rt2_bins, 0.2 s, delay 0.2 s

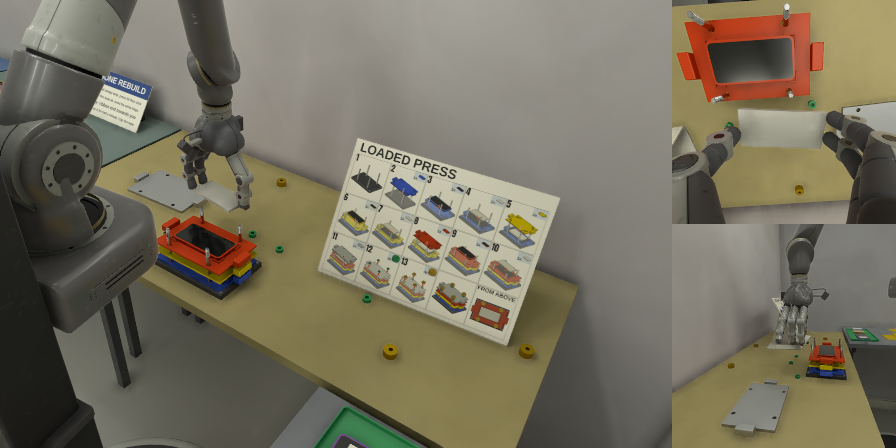R 504 57 137, 1 1 -100, 23 97 2, 111, tips 0 -71 176, 30 63 178, 0 63 178, -30 113 166. Base. Camera -333 -577 794, 75 31 -58, 43 -90 7

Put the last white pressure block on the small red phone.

0 102 120 129 127 128 136 94 128 128 128 128 128 128 128 128 128 128 128 128 128 128 128
